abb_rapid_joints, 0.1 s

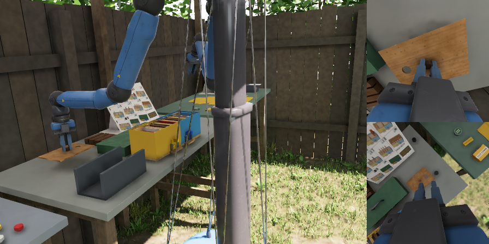R joints 35 7 133 10 -109 -11, 448 -433 343, 51 -17 -85, -31 -95 0, 19. L joints 21 21 69 -3 -94 143, 513 395 84, -8 2 -100, 26 96 0, 16. Torso joints 825. Base. Camera -750 987 505, 65 -72 -25, -75 -66 -6
T_ROB_R: MoveAbsJ [35.3,6.8,133.1,9.6,-108.7,-11.5], vmax, fine, tool0;
T_ROB_R: g_MoveTo 19.4;
T_ROB_L: MoveAbsJ [21.1,21.1,69.0,-2.9,-93.7,143.5], vmax, fine, tool0;
T_ROB_L: g_MoveTo 16.4;
Set_torso [824.5];
Set_base [0.0,0.0,0.0];

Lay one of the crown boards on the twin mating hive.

T_ROB_L: MoveAbsJ [19.7,18.2,80.4,-3.7,-101.2,135.3], vmax, fine, tool0;
T_ROB_L: g_MoveTo 1.2;
Set_base [0.0,-0.1,0.0];
